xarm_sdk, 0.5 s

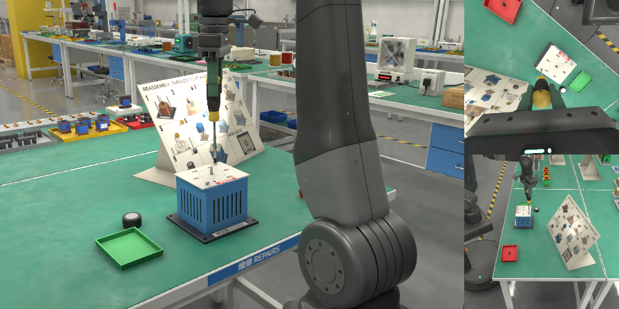R 373 -368 291, 0 0 -100, -7 100 0, 31. Base. Camera 86 553 469, 25 -91 -32, -96 -26 1
arm.set_servo_cartesian([373.2, -367.6, 290.6, 179.8, 0.2, -175.8])
arm.set_gripper_position(239)
base.move(0.0, 0.0, 0.0)

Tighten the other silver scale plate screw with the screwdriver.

arm.set_servo_cartesian([373.1, -365.4, 314.2, 180.3, 0.1, -170.9])
arm.set_gripper_position(166)
base.move(0.1, -0.1, 0.0)
